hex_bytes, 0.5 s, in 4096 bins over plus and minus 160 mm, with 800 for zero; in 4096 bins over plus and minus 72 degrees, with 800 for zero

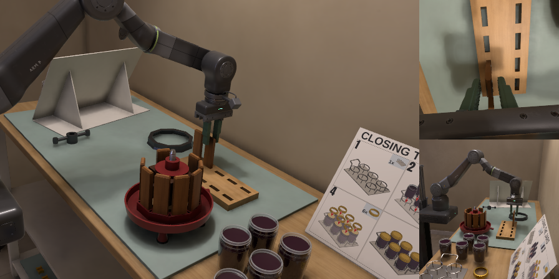R 52 478 1081, -1 100 0, -75 -1 -66, 28. Base. Camera 600, 4 40 91, 99 -10 0

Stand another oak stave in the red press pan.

7FC80480580380C7FEFFF800800800
